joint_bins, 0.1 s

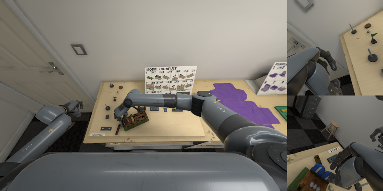R joints 52 19 -80 89 88 -48 -51, 372 154 113, -6 7 -100, -45 89 9, 9, tips 16 34 124, 25 60 125, 6 60 125, -13 40 66. L joints -36 57 -1 127 19 -50 49, 394 421 183, 0 0 -100, -96 -26 0, 10, tips 17 -28 108, 26 -65 109, 6 -44 75, -13 -40 66. Torso joints 871. Base. Head 0 56. Camera 121 0 774, 56 0 -83, 0 -100 0

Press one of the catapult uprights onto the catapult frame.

132 131 130 136 128 126 134 25 128 128 128 128 128 128 128 128 128 128 128 128 128 128 128 128 128 128 128 28 128 128 128 128 128 128 128 128 128 128 128 128 128 128 128 128 128 128
